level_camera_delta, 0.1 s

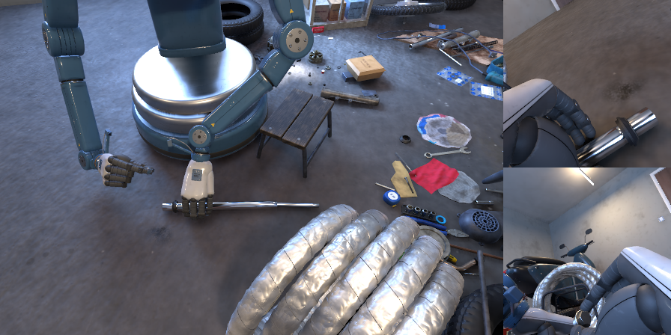R -396 832 694, 97 21 -13, 5 -70 -71, 11, tips 22 43 176, 22 87 178, 10 64 89, -14 61 79, -31 60 72. L -249 976 632, -14 99 -6, 2 6 100, 45, tips 21 -32 177, 30 -98 178, 5 -98 178, -17 -99 172, -39 -101 155. Camera 1002, -2 77 64, 100 3 0

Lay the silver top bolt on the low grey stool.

R500500500500500500489t501511497i502489497m500500500r499500500l501499500 L501475499500500500499t500498499m500500500r500501500l500500500
